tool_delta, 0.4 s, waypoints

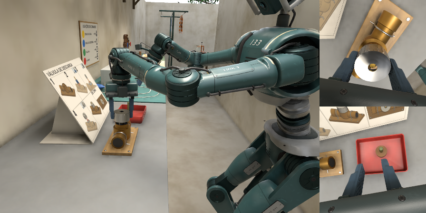R -85 226 1058, -49 87 -3, -5 1 100, 33. L -130 297 813, 0 100 -1, 96 0 28, 57. Base. Camera 1203, 1 31 95, 100 -3 0

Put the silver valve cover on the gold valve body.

R500500500 L500500519500500500490 B500500500
